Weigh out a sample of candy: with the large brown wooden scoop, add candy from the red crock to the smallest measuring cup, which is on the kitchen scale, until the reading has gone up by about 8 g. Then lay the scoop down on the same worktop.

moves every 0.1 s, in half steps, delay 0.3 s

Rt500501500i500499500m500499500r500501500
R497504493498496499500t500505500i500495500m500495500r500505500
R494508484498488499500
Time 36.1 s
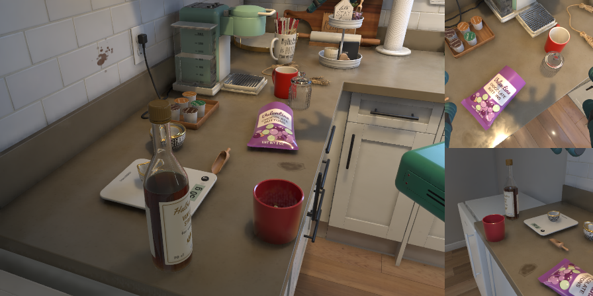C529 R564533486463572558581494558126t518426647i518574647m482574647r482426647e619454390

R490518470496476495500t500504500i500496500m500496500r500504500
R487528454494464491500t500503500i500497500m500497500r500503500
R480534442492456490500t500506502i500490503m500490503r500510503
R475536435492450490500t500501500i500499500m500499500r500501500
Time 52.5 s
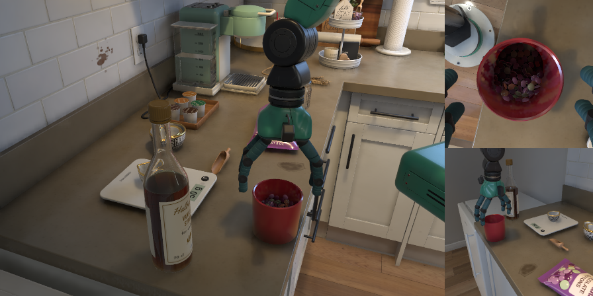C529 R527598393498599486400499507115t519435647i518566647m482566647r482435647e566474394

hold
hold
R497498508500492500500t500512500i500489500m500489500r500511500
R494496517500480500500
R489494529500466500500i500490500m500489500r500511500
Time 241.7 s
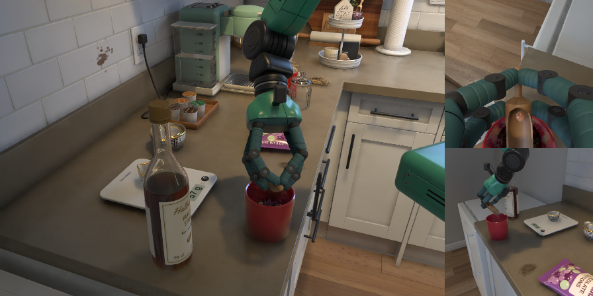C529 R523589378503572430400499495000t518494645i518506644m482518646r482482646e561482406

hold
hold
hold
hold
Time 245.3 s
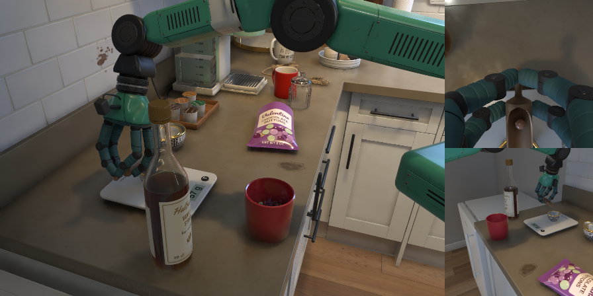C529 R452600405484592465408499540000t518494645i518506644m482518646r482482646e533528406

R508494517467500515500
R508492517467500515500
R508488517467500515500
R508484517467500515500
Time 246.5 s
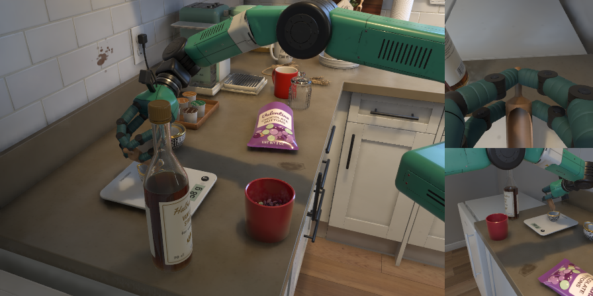C529 R456593414464547420408499540000t518494645i518506644m482518646r482482646e540538428

R500500500
hold
hold
hold
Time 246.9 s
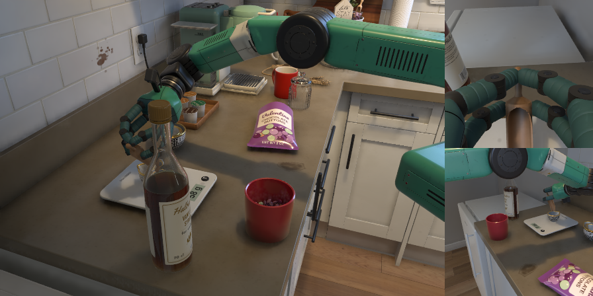C529 R457593415463540416408499540000t518494645i518506644m482518646r482482646e541543431

R500486500
R502474501503500499500
R517472511513500494500
R535480520523500491500
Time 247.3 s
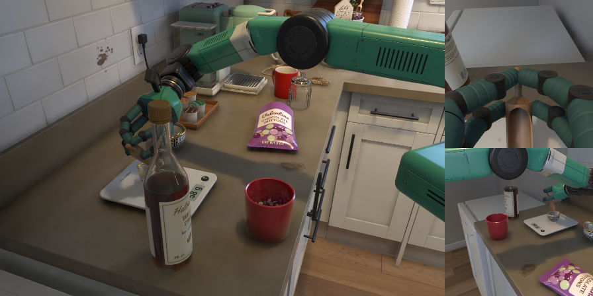C529 R457593415463540416408499540000t518494645i518506644m482518646r482482646e541543431

R547492527529500488500
R553506529533500485500
R552514531534500484500
R552516531535500482500
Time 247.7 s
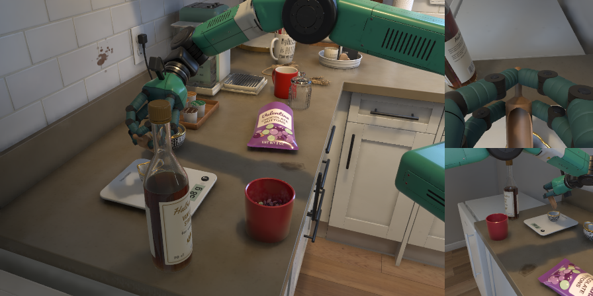C529 R461588418465551421408499540000t518494645i518506644m482518646r482482646e543532431

R550516529537498483500
R551516528536498485500
R551516528534500484500
R549514527534500484500
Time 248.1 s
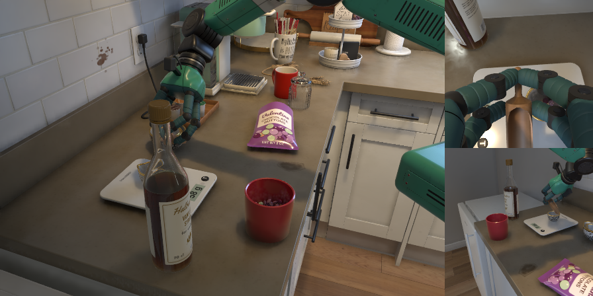C529 R473592425472573437408499540000t518494645i518506644m482518646r482482646e548515429

R540512523527500487500
R528510515520500491500
R515506510510500495500
hold
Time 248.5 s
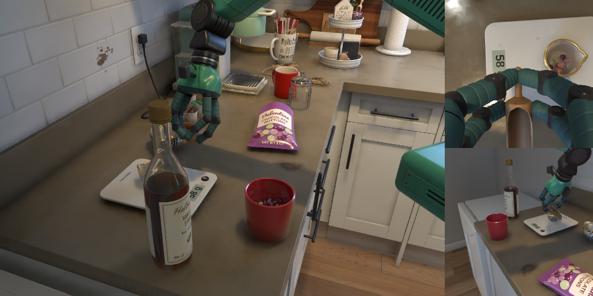C529 R484596432481588457408499540000t518494645i518506644m482518646r482482646e551504425

R500500500501500498500
hold
hold
R508506505500498500500
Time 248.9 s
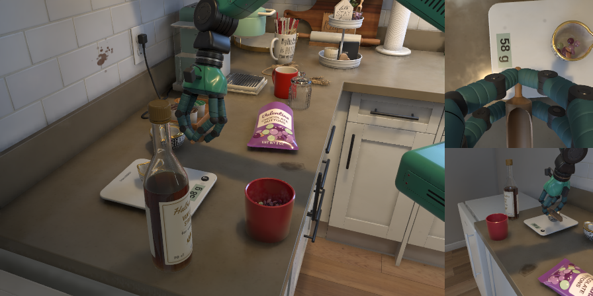C529 R486597434483591463408499540000t518494645i518506644m482518646r482482646e553501424

R519512512503496499500
R535522523504492498500
R546530532506488499500
R556538535506486499500
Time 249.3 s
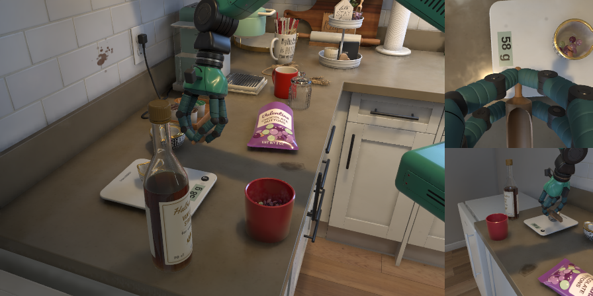C529 R488598434484592463408500539000t518494645i518506644m482518646r482482646e553501424

R558542539507486497500
R547548530505490496500
R532552520504494498500
R517554511503496499500
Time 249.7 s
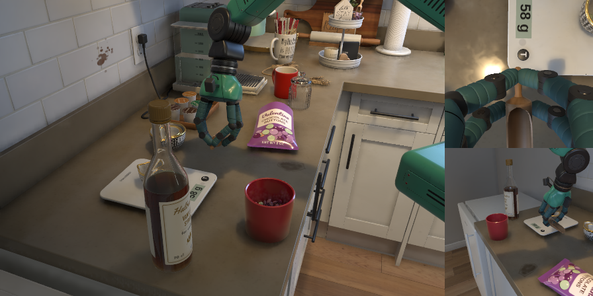C529 R498605441488593466405499531000t518494645i518506644m482518646r482482646e555501428

R507552504
R500540500
R498526499
R500516500
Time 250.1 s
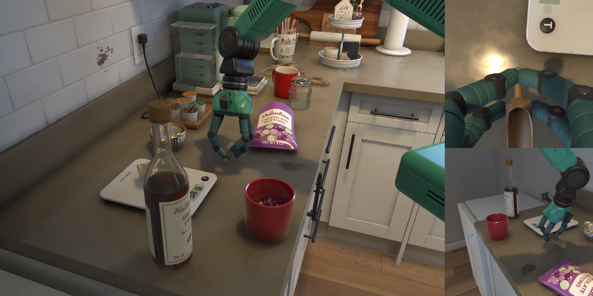C529 R504616445491594467404500526000t518494645i518506644m482518646r482482646e555505432

R500512500
R499508502
hold
hold
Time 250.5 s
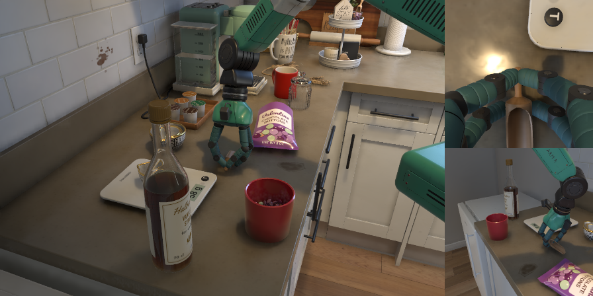C529 R504621445491594467404500526000t518494645i518506644m482518646r482482646e554509433

hold
Rt500504498i500493497m500487495r500514495
Rt500494500i500504500m500496498r500505498
Rt500483502i500517502m500506500r500495500
Rt500480501i500521502m500509500r500491500
Rt500484501i500518502m500510500r500490500
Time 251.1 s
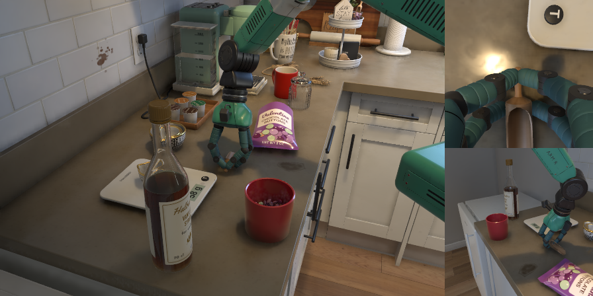C529 R504622445491594467404500526000t518494645i518506644m482518646r482482646e553510433

Rm500506501r500494500
hold
hold
Rm500499500
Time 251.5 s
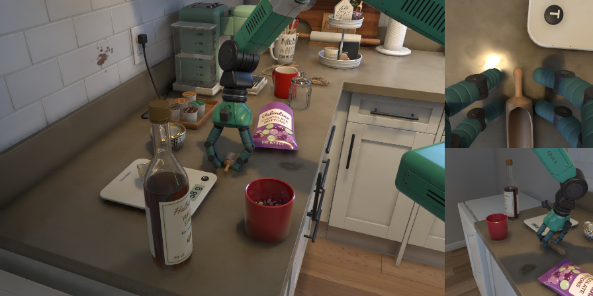C529 R504622445491594467404500526033t518475646i518524646m482525646r482475646e553510433

hold
hold
R500488500t500488500i500513500m500512500r500488500
R500474500t500485500i500516500m500515500r500485500
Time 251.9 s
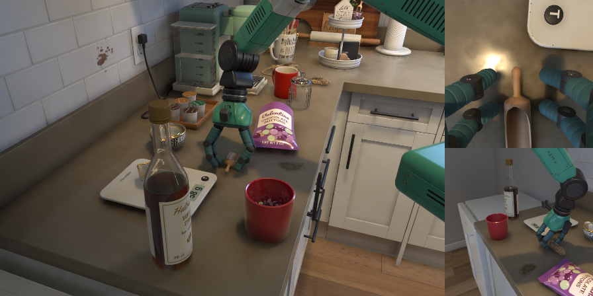C529 R504622445491594467404500526039t518472646i518527646m482528647r482472646e553510433

R500456500
R500442500i500507500
R500426500
R500416500
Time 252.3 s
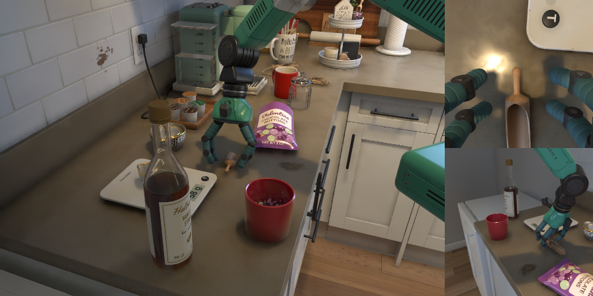C529 R504618445491594468404499526062t518461646i518538647m482538647r482462647e554508433

R500404500m500501500
R502400501
R502404501
R500416500
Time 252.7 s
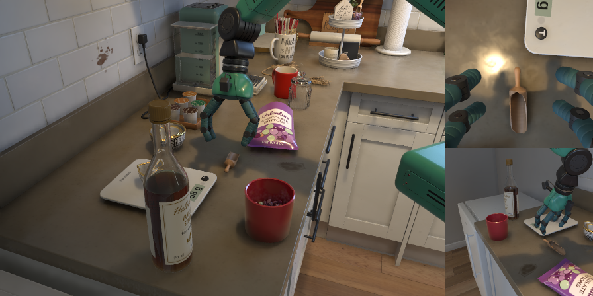C529 R504602445490594468404499527069t518458646i518542647m482542647r482458646e558499430

R498440499
R500466500
R500484500
hold
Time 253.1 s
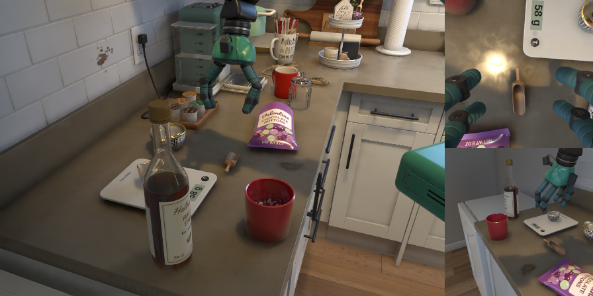C529 R504582445490594468404499527069t518458646i518542647m482543647r482457646e564490426

R500500500
hold
hold
hold
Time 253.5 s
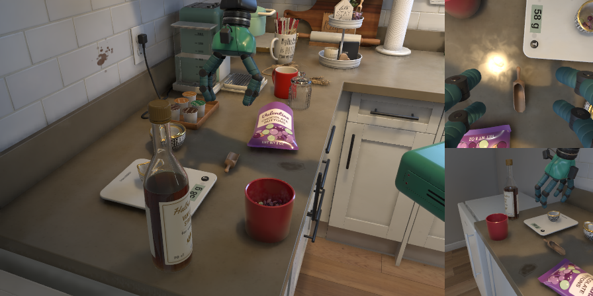C529 R504579445491594468404500526069t518458646i518542647m482543647r482457646e565488425

hold
hold
hold
hold
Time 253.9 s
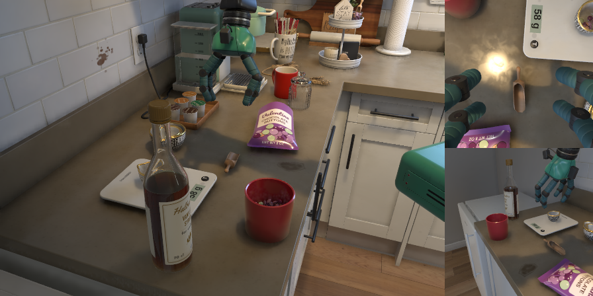C529 R504579445491594467404500526069t518458646i518542647m482543647r482457646e565488425

hold
hold
hold
hold
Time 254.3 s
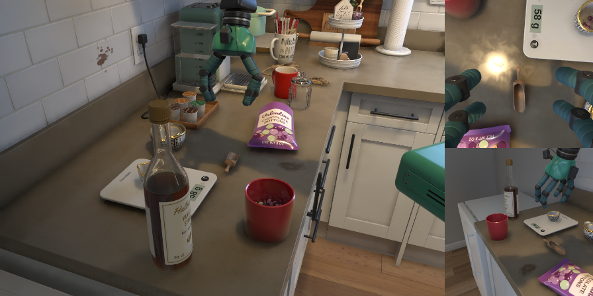C529 R504579445491594467404500526069t518458646i518542647m482543647r482457646e565488425

done
